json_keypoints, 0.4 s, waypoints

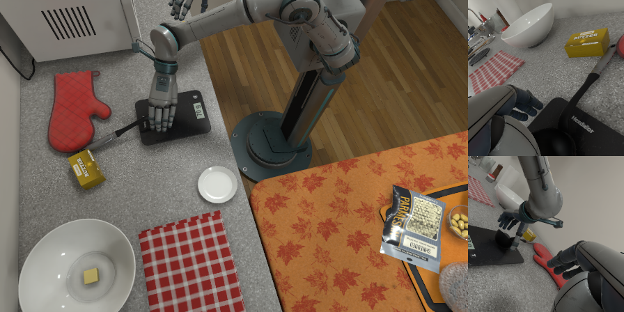R 457 -70 172, 29 19 -94, 78 52 35, 93, tips 15 -10 122, 21 103 119, 4 105 123, -13 105 119, -28 102 98. L 636 182 62, 11 -6 -99, -37 -93 2, 93, tips 15 14 120, 21 -108 116, 4 -109 121, -13 -110 117, -28 -105 96. Camera 635 724 849, -20 -38 -90, -95 31 8
{"right": {"points": [422.0, -92.7, 284.3, 412.7, -99.0, 152.1, 501.1, -40.5, 191.5], "thumb": [14.8, -9.7, 122.0], "index": [21.3, 103.4, 119.1], "middle": [3.9, 105.1, 122.9], "ring": [-12.6, 105.4, 119.5], "little": [-28.4, 101.5, 98.4]}, "left": {"points": [622.8, 189.2, 181.3, 615.5, 129.1, 63.3, 657.1, 234.2, 61.4], "thumb": [14.7, 13.9, 119.7], "index": [21.0, -107.6, 116.4], "middle": [3.7, -109.4, 120.8], "ring": [-12.8, -109.7, 117.1], "little": [-28.0, -105.1, 96.0]}}

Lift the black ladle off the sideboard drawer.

{"right": {"points": [422.6, -92.7, 284.0, 413.1, -99.0, 151.8, 501.6, -40.5, 191.1]}, "left": {"points": [642.0, 183.9, 163.9, 611.5, 127.6, 47.7, 645.9, 235.2, 41.6], "thumb": [14.7, 8.1, 121.4], "index": [20.9, -102.8, 118.7], "middle": [3.7, -106.0, 121.5], "ring": [-12.8, -105.3, 119.3], "little": [-28.0, -101.7, 98.3]}}
